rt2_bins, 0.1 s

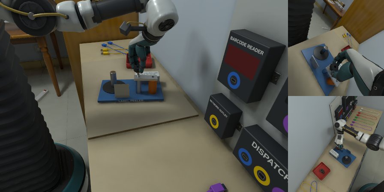R 557 -297 135, 0 0 -100, -9 100 0, 22, tips 15 28 124, 24 66 125, 6 64 125, -10 43 55, -22 42 51. Base. Camera 311 -850 443, 36 73 -59, 90 -43 1

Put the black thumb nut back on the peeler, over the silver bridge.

0 128 128 126 128 128 128 236 128 128 128 128 128 128 128 128 128 128 128 128 128 128 128 128 128 128
